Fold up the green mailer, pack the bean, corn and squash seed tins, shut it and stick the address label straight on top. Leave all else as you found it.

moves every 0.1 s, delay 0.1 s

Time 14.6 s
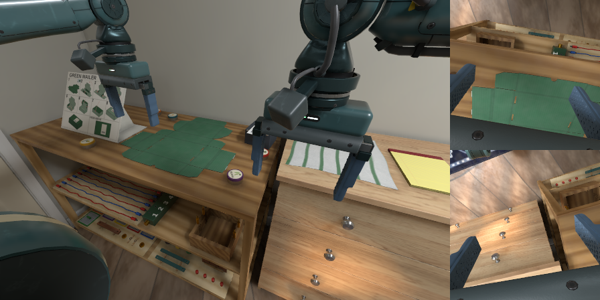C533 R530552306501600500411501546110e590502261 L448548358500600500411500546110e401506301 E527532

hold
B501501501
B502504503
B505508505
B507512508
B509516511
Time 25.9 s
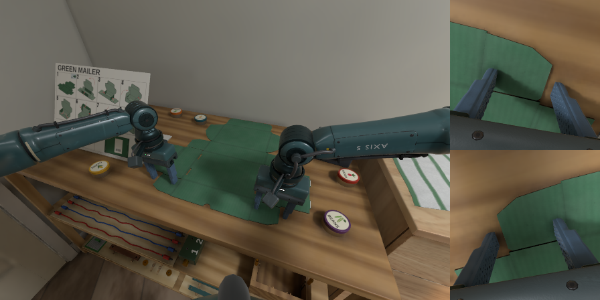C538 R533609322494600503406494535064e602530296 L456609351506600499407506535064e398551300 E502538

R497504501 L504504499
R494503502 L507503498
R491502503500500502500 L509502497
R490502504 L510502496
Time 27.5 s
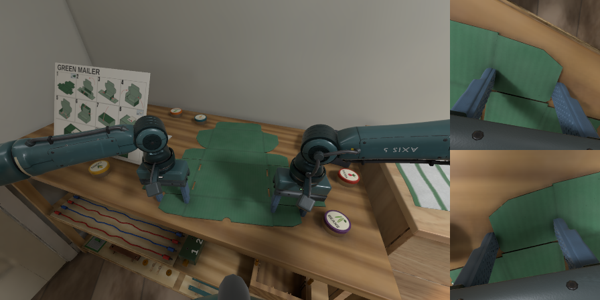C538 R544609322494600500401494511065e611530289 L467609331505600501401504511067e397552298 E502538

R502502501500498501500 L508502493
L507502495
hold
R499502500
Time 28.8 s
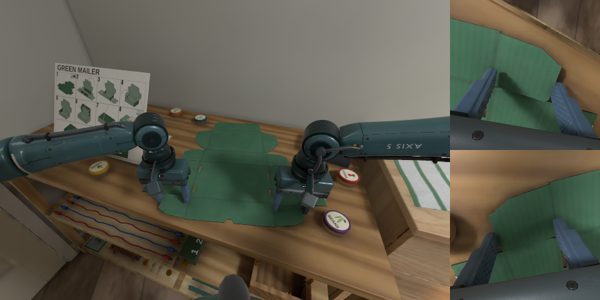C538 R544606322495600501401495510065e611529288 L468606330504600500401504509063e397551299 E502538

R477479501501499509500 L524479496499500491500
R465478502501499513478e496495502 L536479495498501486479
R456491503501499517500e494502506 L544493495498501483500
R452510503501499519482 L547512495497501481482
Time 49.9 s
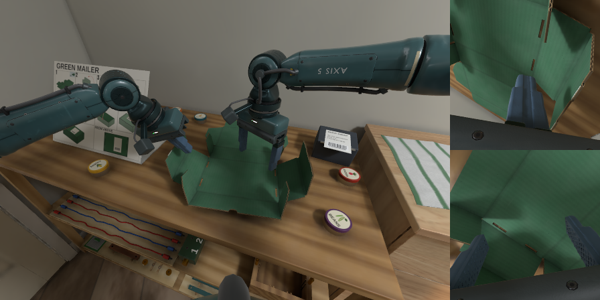C538 R522582344501600499430502572095e584516300 L478580349545585527411538526000e392547295 E502538

R479526513500464500500e477519512 L484502472498503499500
R487533508500467500500 L486505474498503499500
R493541504500475500500 L489514479498502499500
R498546502501484500500 L493524486498502498500
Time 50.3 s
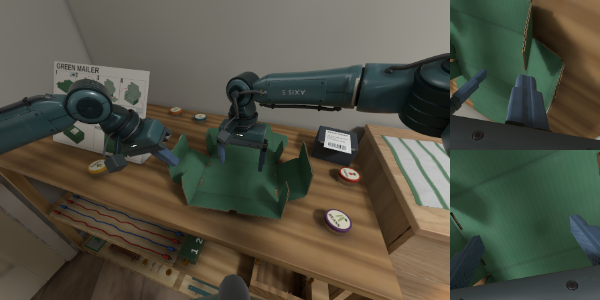C538 R514595349503600499404503528100e573524306 L471582338547585523413540528000e384547286 E502538

R500541501501493500500 L498530493498503498500
R500531500 L503529497499503499500e498507497
R500516500 L515520497505501499500
L526510497510500498500
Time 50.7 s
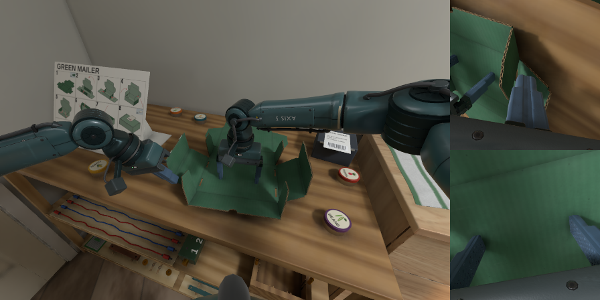C538 R513608350501600501402501518099e572533309 L471594335550584521415542531000e381551282 E502538

L531506497511501496500
L532506496511502494500
L530511493508503493500
L526515492504503494500
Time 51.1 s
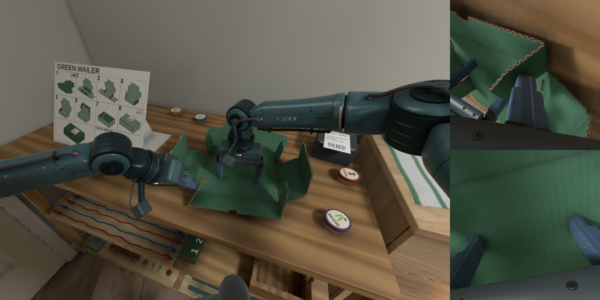C538 R514608350501600501402501518099e572533309 L485597332556576533419543540000e384555285 E502538

L520518492501503495500
L513517492499502496500
L505504492493500501500
L500489490486500506500
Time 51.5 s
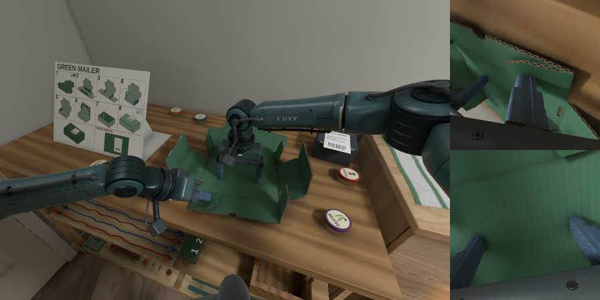C538 R514608350501600501402501518099e572533309 L492603328562572532423547542000e387561287 E502538

L495482488483499508500
L491483486483499508500e503481509
L488487483484499508500e502483506
L485491482484499508500e501487503
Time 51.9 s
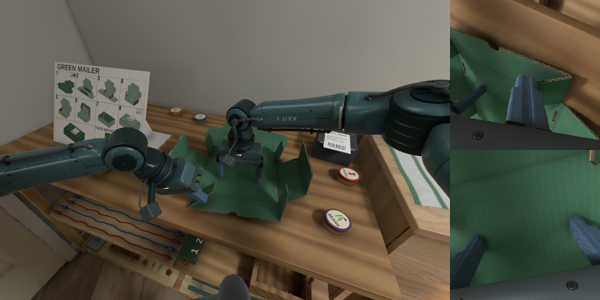C538 R514608350501600501402501518099e572533309 L489596322552584514417546530000e389555292 E502538

L482494488483499508500e500489502
L479496497483499508500e502492503
L480500506484499509500
L484502512485500508500
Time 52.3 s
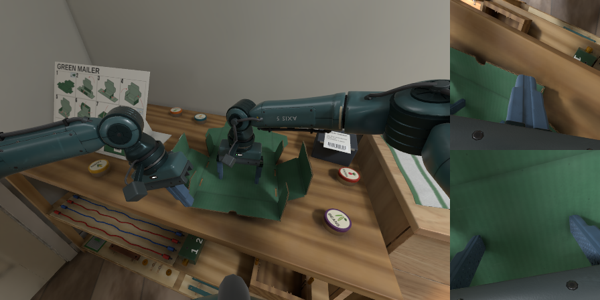C538 R514608350501600501402501518099e572533309 L481593318540591493410541517000e389550293 E502538

L491502510490500505500
hold
hold
hold
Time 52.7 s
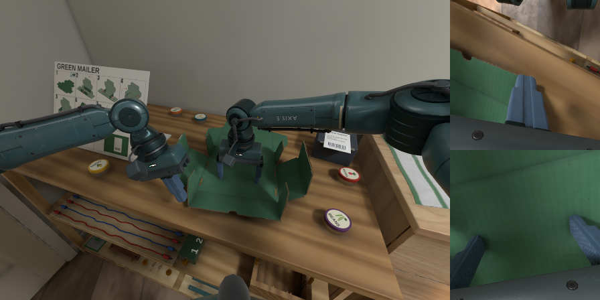C538 R514608350501600501402501518099e572533309 L478593320534592482408537512000e393550296 E502538

hold
hold
L500501502
L500502503
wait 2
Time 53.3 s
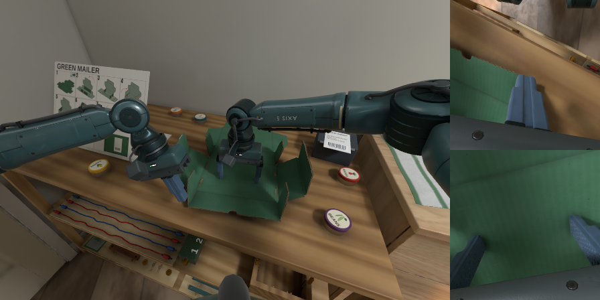C538 R514608350501600501402501518099e572533309 L478594321534592483408537513000e393550296 E502538

hold
L501501507
L502500514
L504495520502500499500
L505491524505500499500
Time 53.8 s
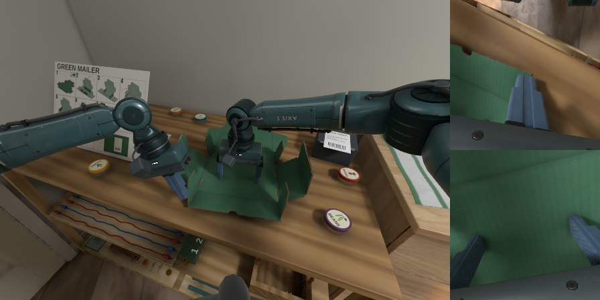C538 R514608350501600501402501518099e572533309 L478593323534592483408537513000e394550297 E502538

L505492527507500499500
L506495529507500499500
L506500531506499499500
L505505531505499499500
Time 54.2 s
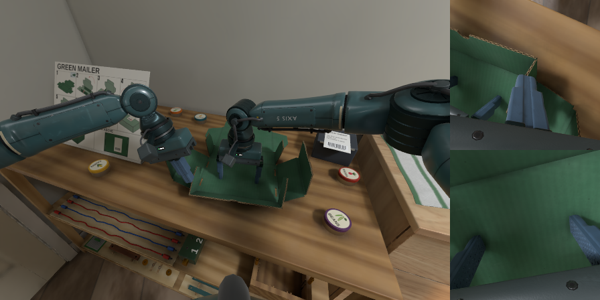C538 R514608350501600501402501518099e572533309 L481589334536593491409537516000e398548300 E502538

L505511529504500499500e510501507
L504512523503500499500
L499495502505499500500
L495478485506500500500
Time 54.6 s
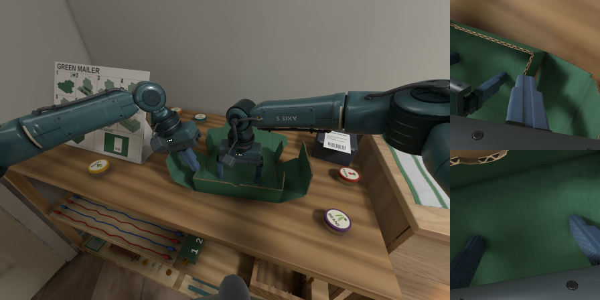C538 R513608350501600501402501518099e572533309 L483591345538592496409538518000e402549303 E502538

L499475505507500499500
L506484536507500499500
L509493552507500499500
L509498556507500498500e525497515
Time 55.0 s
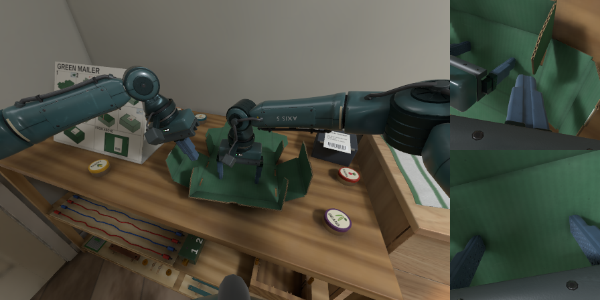C538 R514608350501600501402501518099e572533309 L484582349539592506410537522000e402545303 E502538

L509501556507500498500e529497516
L509501557507500499500e533497516
L509502558507500499500
L508503557507499499500
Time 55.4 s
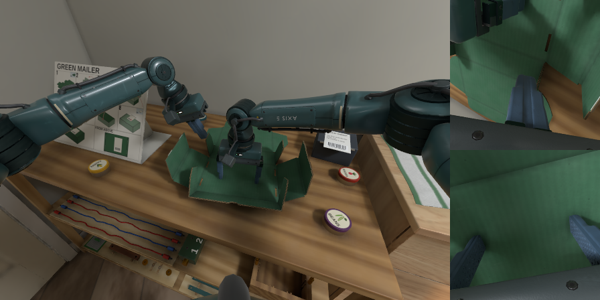C538 R514608350501600501402501518099e572533309 L488581373541590515411536526000e415544310 E502538

L508509553508499498500
L508518547508500498500
L504534531507500499500
L501546514507499499500
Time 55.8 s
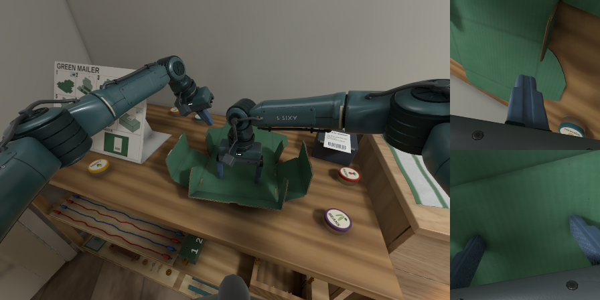C538 R514608350501600501402501518099e572533309 L492584395543587525411536530000e435545315 E502538

L499535505505499499500
L500514502
hold
hold
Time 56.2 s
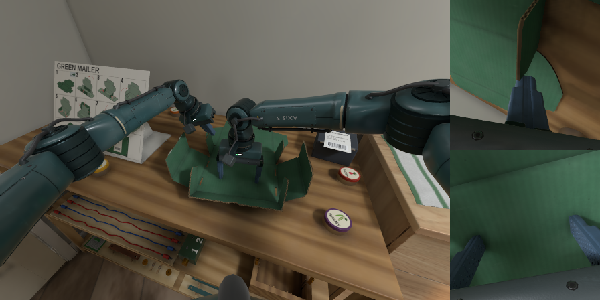C538 R514608350501600501402501518099e572533308 L492597399544584531412534532000e434553315 E502538

L499502501
hold
L499502498e494497499
L498502492
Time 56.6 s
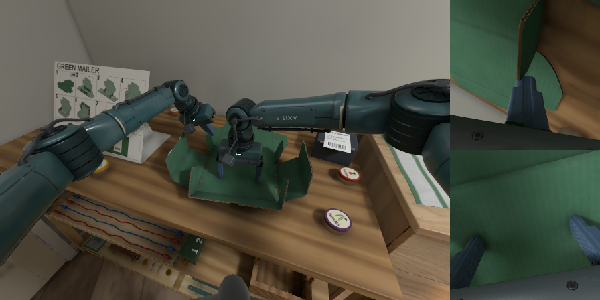C538 R514608350501600501402501518099e572533309 L492597398544584531412534532000e434553315 E502538

L498497487500500500500
L497490483
L497485479
L497486476498500501500
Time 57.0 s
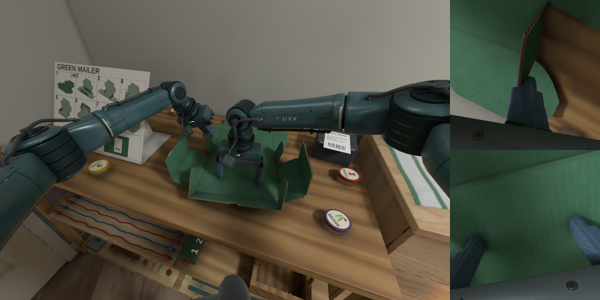C538 R513608350501600500402501518099e572533308 L491595393544584532412534532000e426552313 E502538

L497490473497500501500
L496496471
L495502469497501500500e477498491
L495507469
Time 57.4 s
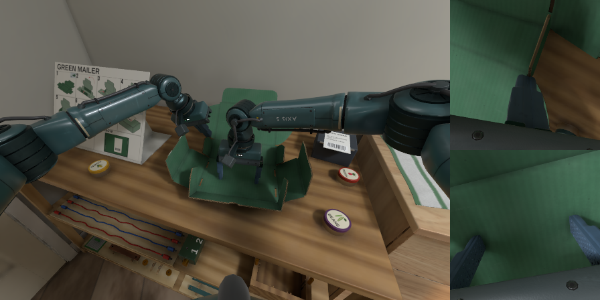C538 R513608350501600501402501518099e572533309 L490588382543584532411534531000e415550310 E502538

L496513470497501501500
L496518473
R501504499499502498460 L497518480497500501500
R501485499499505498460 L498513491
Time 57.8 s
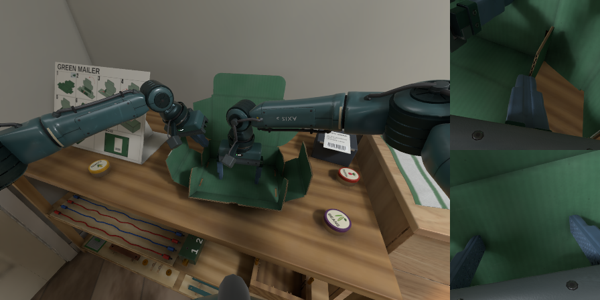C538 R513608350501600501402501518099e572533309 L488590369544585530412535532000e406550305 E502538

R502465499499510499460
R501453500500515500465
R504457497500517500500e504473493
R511461492500517500500
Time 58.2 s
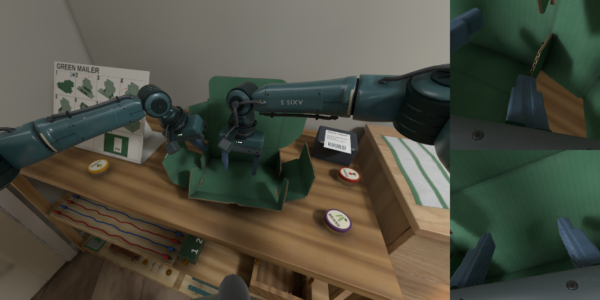C538 R514596349502600500405502532070e573526307 L487591367544585530412535531000e404551304 E502538

R520469486500518500500
R528482481500517501500
R533492478500517501500
R536498476499518501500
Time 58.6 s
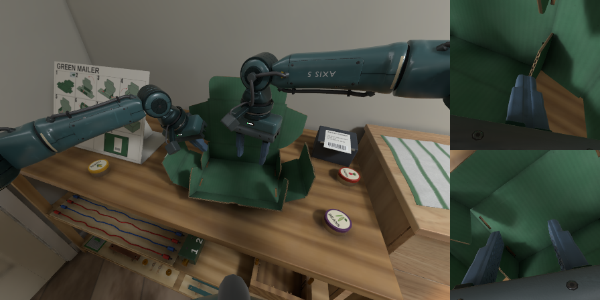C538 R522582343501600500417500556053e583517301 L487591367544585529412535531000e405551304 E502538

R535500476499517500500
R535500476500517500500e535494476
R529501480500521500500e528494478
R514501490499528500500e513495488
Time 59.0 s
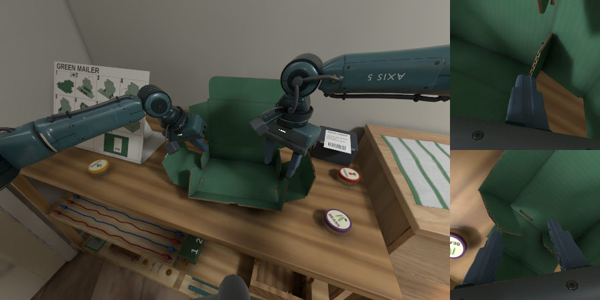C538 R538581332500600501435499576053e600514291 L487591367544585529412535531000e404551304 E502538

R503501498499534500500e500494497
R499500501499536500500
R500500501499536500500
R500501501499536500500
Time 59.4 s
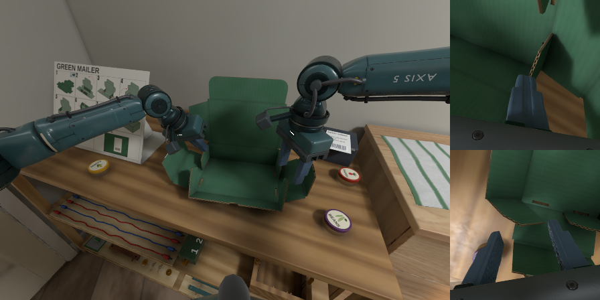C538 R541581330500600501478499598053e603511288 L487591367544585529412535531000e405551304 E502538

R499501501500529500500
R500500501500515500500
R500500500
hold
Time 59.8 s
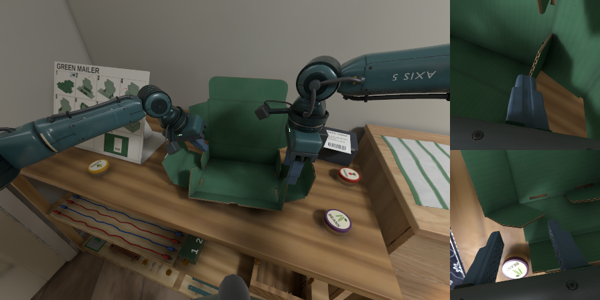C538 R541581330500600500518500598053e602510288 L487591367544585529412535531000e404551304 E502538

hold
R499509499e498499501
R499517498
R499518501
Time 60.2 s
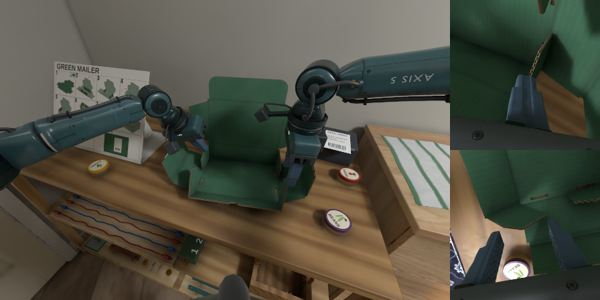C538 R541584329500600500518500598053e602510288 L487591367544585529412535531000e404551304 E502538

R499517504
R500510513500501500500
R502504520501504500500
R503505524501506500500
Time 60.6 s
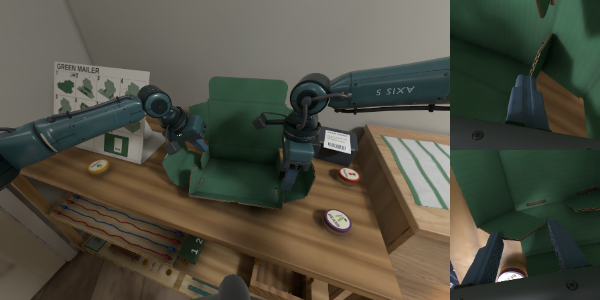C538 R541589333500600500520500598053e600513290 L487592367544585530412535531000e405551304 E502538

R503508524502507499500
R502511523503508499500
R502514521504509499500
R501518515503507499500
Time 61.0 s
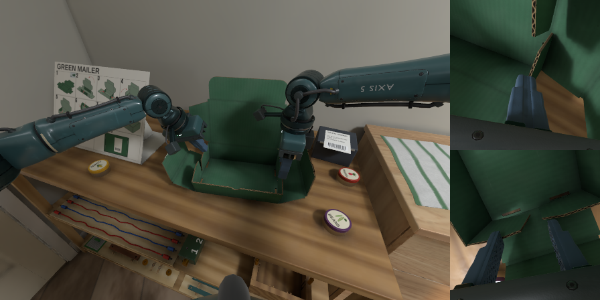C538 R542590343501600503530497595052e597514294 L487592367544585530412535531000e405551304 E502538

R501520508501505499500 L499505498
R501518502 L499487496497501501500
L498466496495501500500
R501512499 L493455497495501499500e499478501
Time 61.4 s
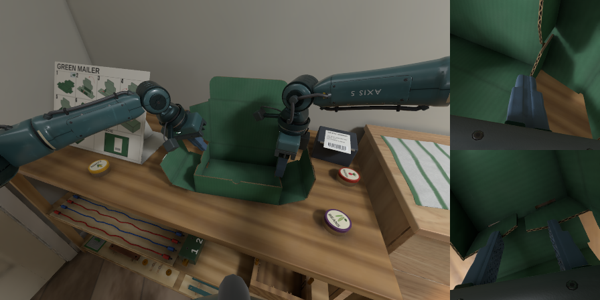C538 R543593347501600505536495593052e595516296 L487587365544586527412536530000e405550304 E502538

L484459498496501500524
L469475502496500500500
L458492506495500499500
L451502508495501499500
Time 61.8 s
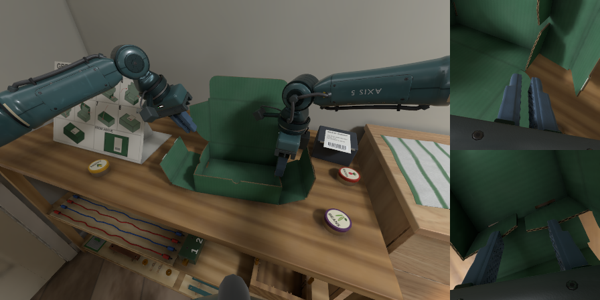C538 R542592347501600505536495593052e595516296 L477572365545587521412538529015e402542303 E502538

L453507507496501499500
L465520505496500499500e486506488
L479535503496500499500
L495544501497501500500
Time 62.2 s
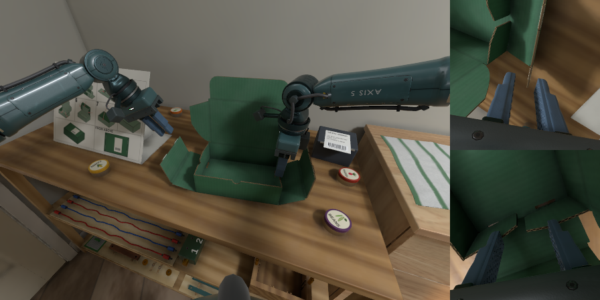C538 R542593347501600505536495593052e595517296 L459579368546587515413542527024e395545298 E502538

L507546499498500500500
L511538499499500500500
L509529500
L505520500
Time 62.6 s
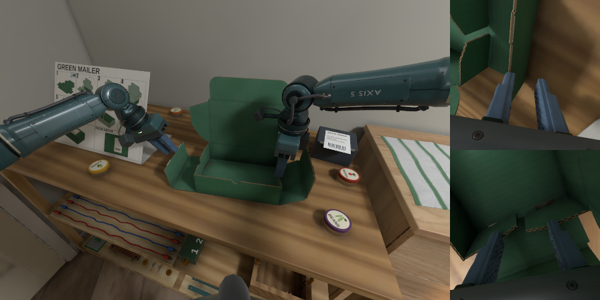C538 R542593347501600505536495593052e595516296 L461594367548587513414543527025e395552297 E502538

hold
hold
R501512499500500499500 L498510501498500504486
L497501502
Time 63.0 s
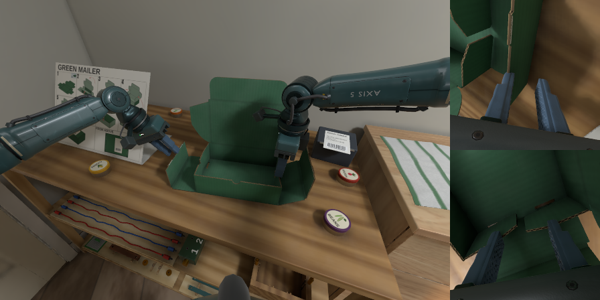C538 R542593347501600506536494593052e595517296 L462595367549586513415545527024e395554297 E502538

R501511499501500499500 L496494503499500505500
R501511498502500498500 L496488503
L494483502501500502500
L492483502501500502500e498488500
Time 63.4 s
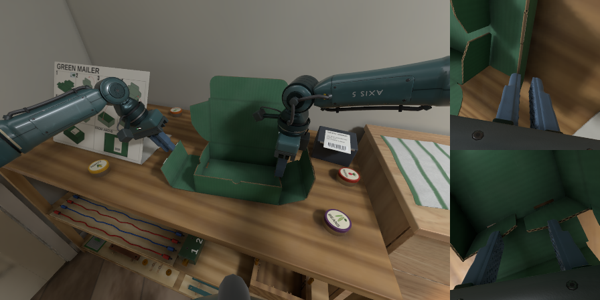C538 R542593347502600507536492593052e596516295 L460590367545588512413541526012e396551298 E502538

Re498501501 L495490502
hold
hold
hold
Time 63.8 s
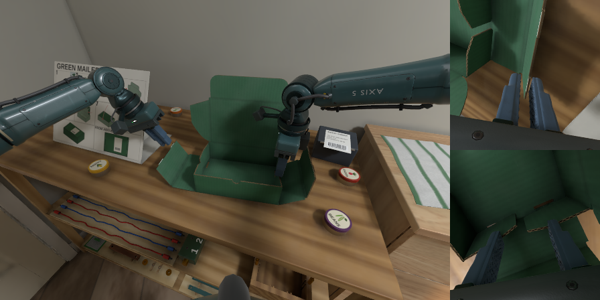C538 R542592347502600507536492593052e595515295 L458586368544589513412540527012e395548298 E502538

L502501500500498508540
L504502499500497516540
L506501498499497518540
L506501498499497518538
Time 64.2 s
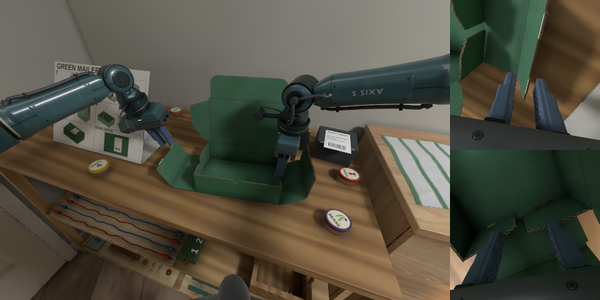C538 R542592347502600507536492593052e595515295 L459587367530594514406526524026e397546299 E502538

L505500498500497519500
L504502498500497518516
L503513499499498511500
L501524501499499503500
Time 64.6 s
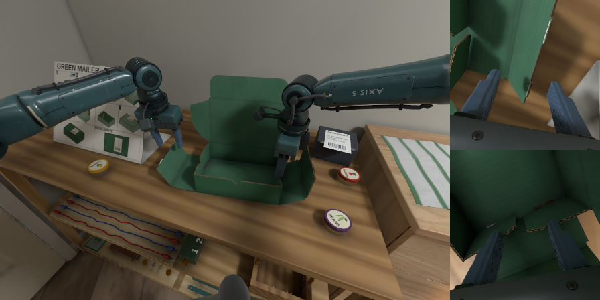C538 R542592347502600507536492593052e595515295 L461587366504599515402501520056e405540305 E502538

L500529501
L500527501500500500460e498507499
L503517500500500500460e500503500
L506505500500500500460
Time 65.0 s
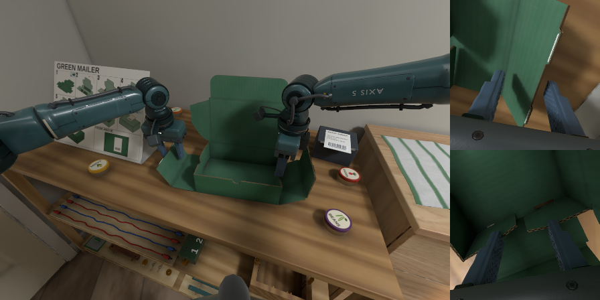C538 R542592346502600507536492593052e595515295 L461598366502599514402499519042e407544306 E502538

L507501500500500500462
L506500500
L506501499
L506501499
